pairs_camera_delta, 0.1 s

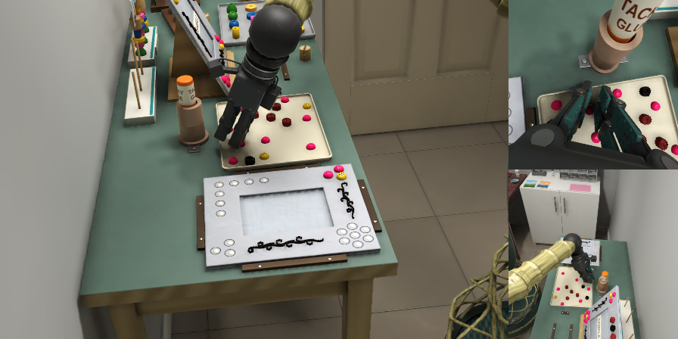R -42 -71 1232, -33 67 66, 34 -57 75, 15. Camera 1510, -6 -81 -58

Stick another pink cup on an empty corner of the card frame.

position x=+1 y=-15 z=-16 rotation rx=+0.0 ry=-0.2 rz=-0.1 grip=-2
